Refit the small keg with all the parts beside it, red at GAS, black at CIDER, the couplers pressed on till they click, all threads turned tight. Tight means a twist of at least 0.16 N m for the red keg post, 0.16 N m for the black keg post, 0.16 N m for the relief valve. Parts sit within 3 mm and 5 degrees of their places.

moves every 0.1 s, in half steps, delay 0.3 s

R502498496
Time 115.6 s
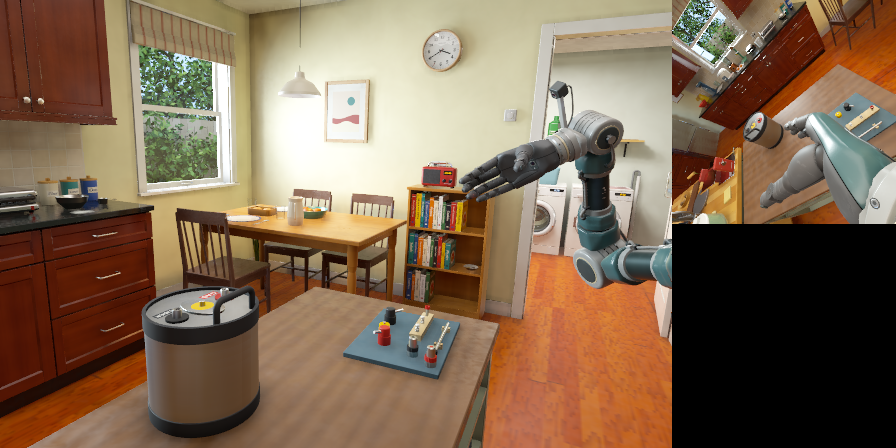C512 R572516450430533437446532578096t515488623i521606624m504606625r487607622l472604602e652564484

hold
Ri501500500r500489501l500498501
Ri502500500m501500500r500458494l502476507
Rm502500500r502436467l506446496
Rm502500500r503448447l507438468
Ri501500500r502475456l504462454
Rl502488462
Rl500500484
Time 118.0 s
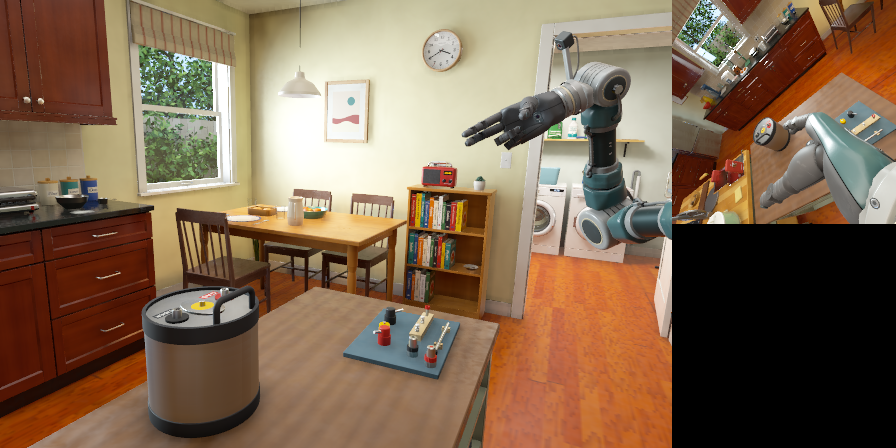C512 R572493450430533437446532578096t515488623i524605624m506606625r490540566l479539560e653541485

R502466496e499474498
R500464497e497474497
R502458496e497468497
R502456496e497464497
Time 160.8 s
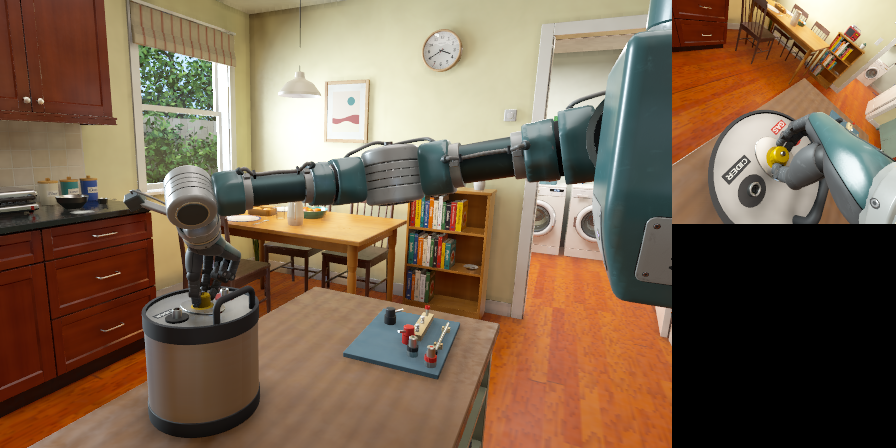C512 R443571432486599502510499600025t514527624i524567625m506567626r490543555l478542550e527514431

R500498500499406502500t501500500r500498507
R498498499499408502500m500500499r500499504l501498505
R498500499499410502500r500497504l501499503e536494537
R498498499499412502500r500498504l501498503
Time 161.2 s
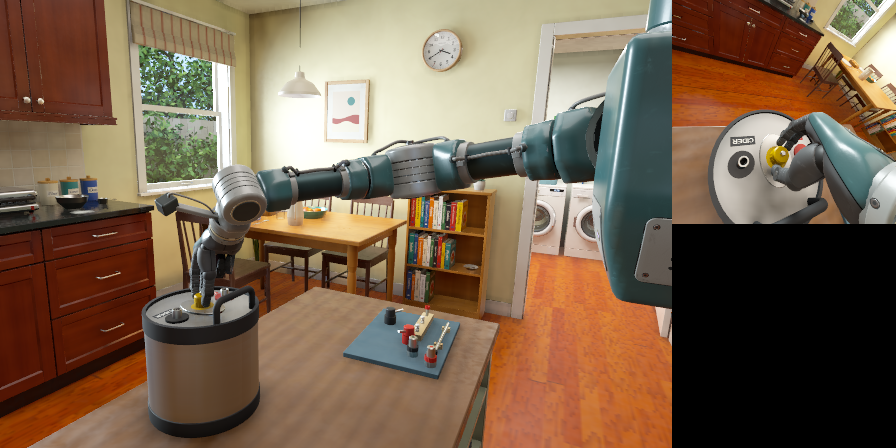C512 R444571432489599493444500583029t514525624i524569626m506569626r490543557l478542551e539513450

R497496501499420502500r500499504l501499503e511492512
R497498501499430502500r500501503
R497498501501434503500l500500502
R499500497502432501500
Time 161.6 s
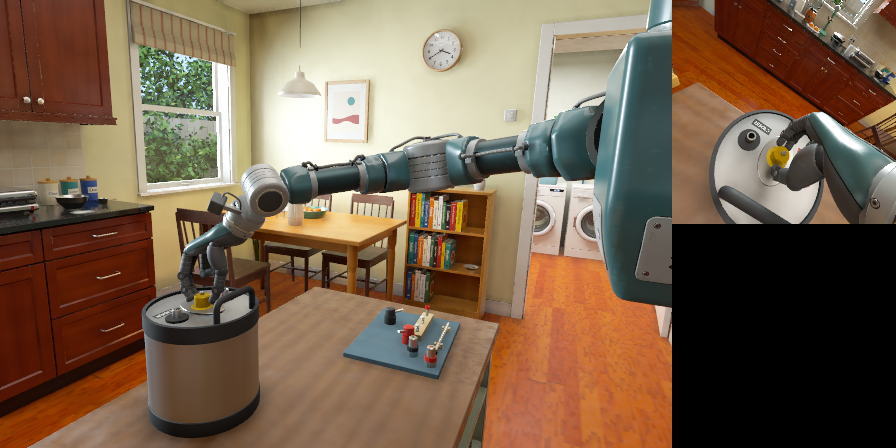C512 R444571432497599487404501529029t515525624i524569626m506569625r490539563l479540556e548512458

R501500498500430500500l500500501
R500500496500432500500
R500502496502436501500i500499500
R501500494502454501500t500504500i500494500m500496500
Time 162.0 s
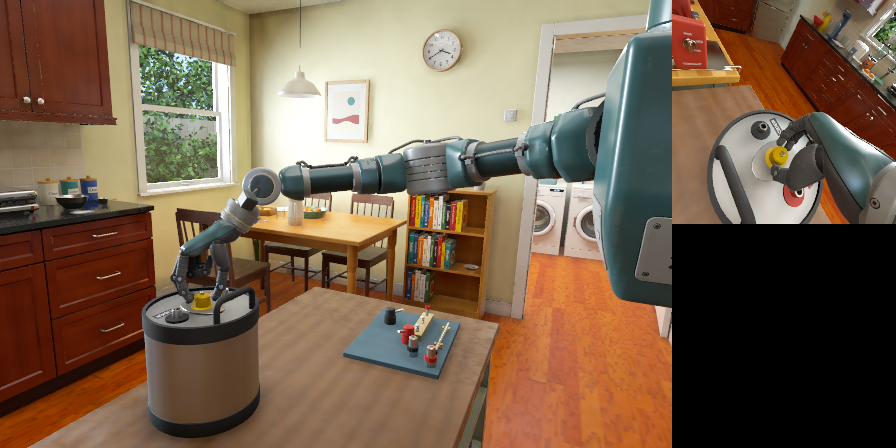C512 R443571433503599487403500478029t515525624i524569626m506569625r490540566l479539559e546514457

R503498495500480500500
Rt500504500i500494500m500496500
Rt500499500i500499500m500496500
Rt500502500i499497499m500499500
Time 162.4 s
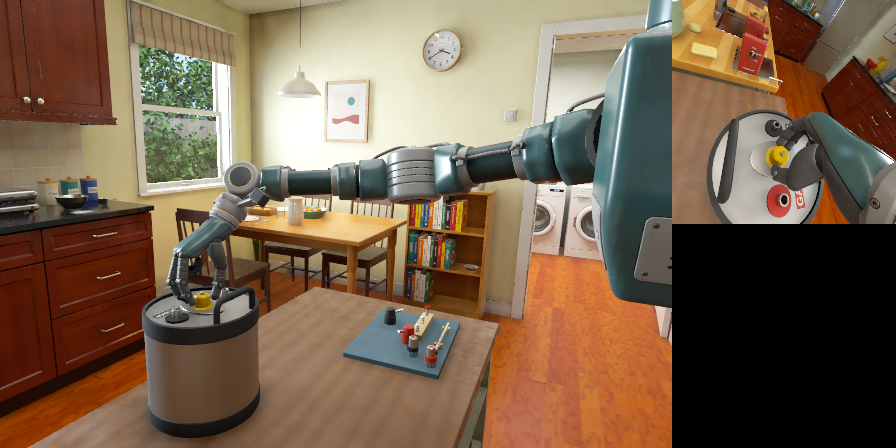C512 R443571433509599489422500438028t515525624i524567626m506568625r490540566l479539559e537516447

Rt501508498i499494498m500497499r500500499l500501499
Rt501514496i499491497m500495497r500500497l501500497
R503498499502516501500t501514496m500494497
R503498499500540500500t501514496i499491497m500493497r500500497l501500497
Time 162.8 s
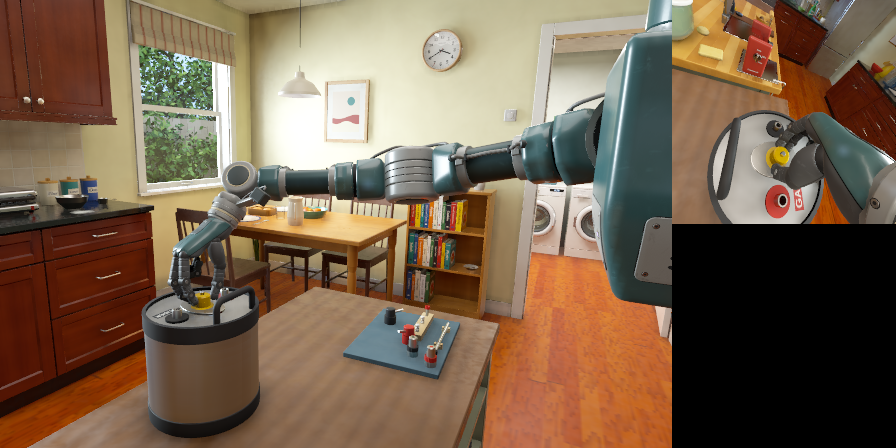C512 R443571433509599489423500437024t515526625i524565626m506565626r490540566l479539559e537516446

R504496500500558500500r500500497l501500497e543492548
R503496499500566500500
R504496498500568500500r500500497l500500498
R504496498500568500500
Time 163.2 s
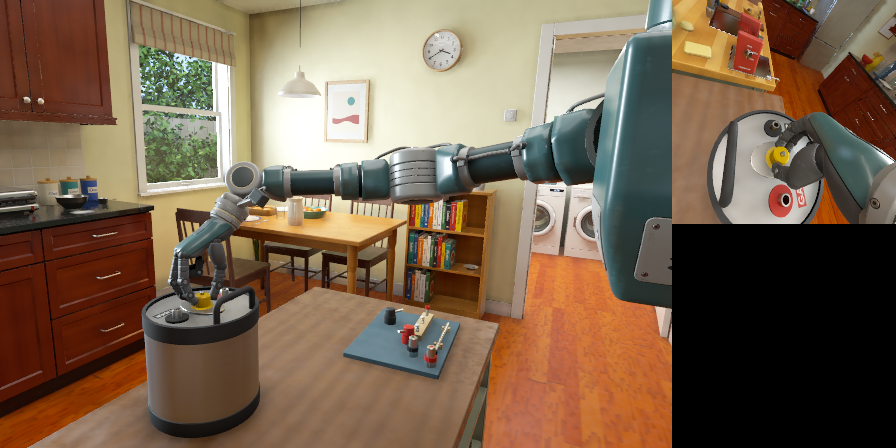C512 R443571433508599488415500448021t515528624i525564625m506564624r490540563l479539556e541517450

R505498496500568500500i498491498r500501497l500501498e513500510
R505498496500572500500t502513497m500494498e507532497
R504496498500582500500e493538484
R503496495500590500500t503513497r499501498l500501499
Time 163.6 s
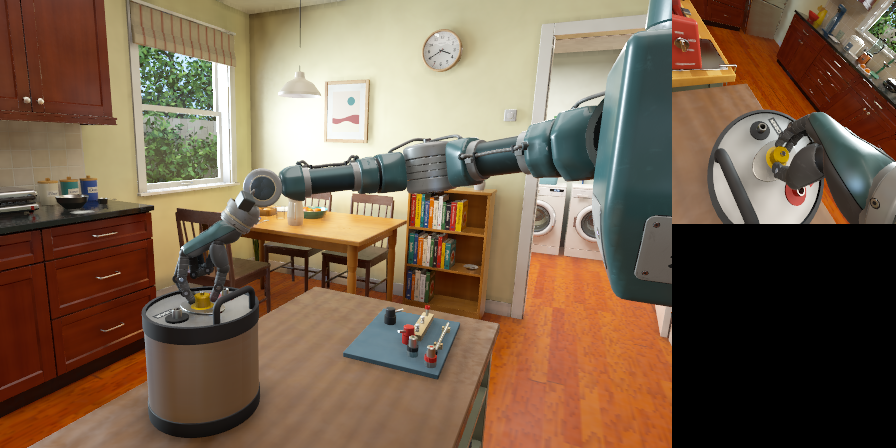C512 R443571433501599486400501495021t514528624i525564625m506564625r490540560l479539554e547512458

R503498495500592500500
R503498495500588500500
R502498497500576500500r500502499l500501499
R502498497500558500500t502509498i498494498m500496499r500501500
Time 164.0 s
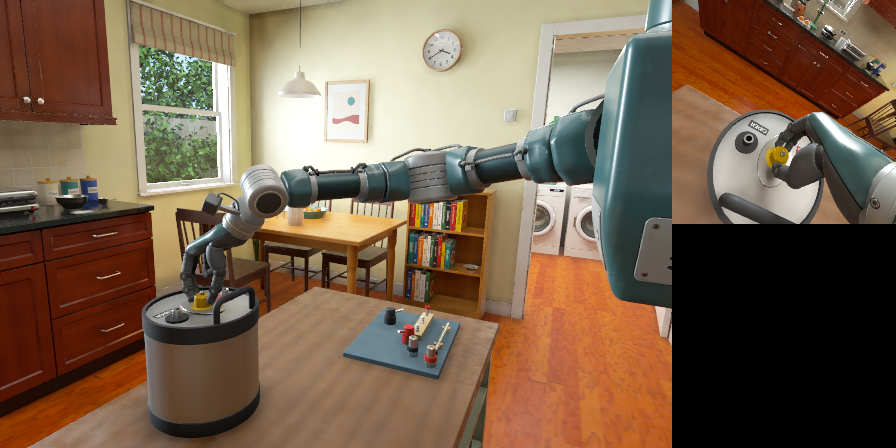C512 R444571433493599488415500552021t515529624i525564626m507565625r490541557l479540552e547518456

R502498497501530498500t500502500i500499500m500499500r500499500l500500501
R502498497501500498500t500499500i500501500m500501500r500499500l500499501
R501498498500468500500i500502500m500502500
R501498498500444500500t500499500i500502500m500502500e531492538
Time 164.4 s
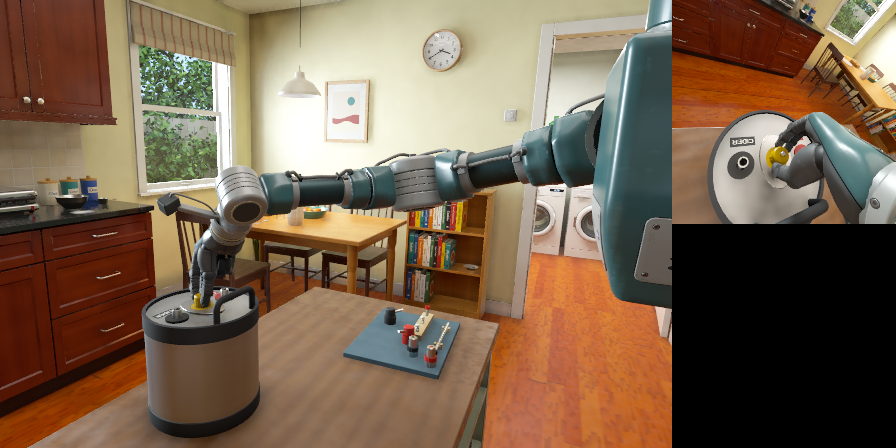C512 R443571433487599494456500590021t515528624i524563626m507564625r490543556l478542551e538520447

R501498498500426500500t500498500i500503500m500503500
R501498498500414500500t500497500i500503500
R498500499500408500500m500501500e535494534
R499500497499408502500t500499500i500503500r500499504l500500503e520482524
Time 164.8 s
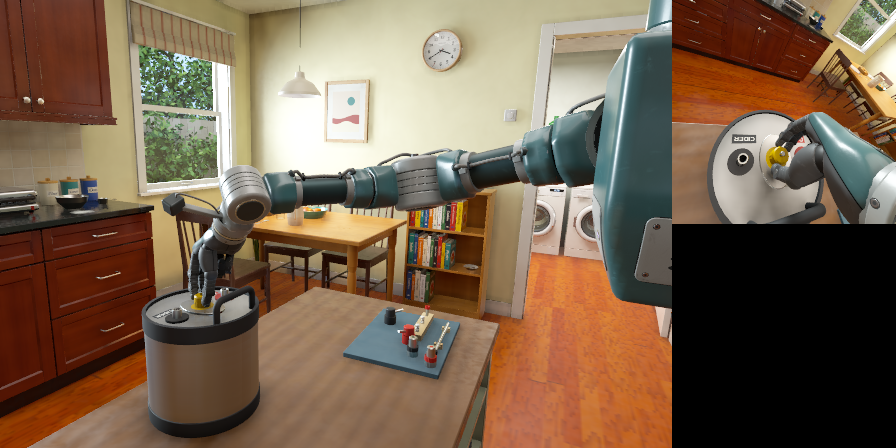C512 R444571433489599492440500580025t515526625i525566626m507566625r490541556l478541552e541519450

R498498499499418502500i499501500m500501500l501499503
R498494499501426503500i499501499r500501505
R499498497499428502500i499500499r500500505l501498503
R499500497500428500500l501498503
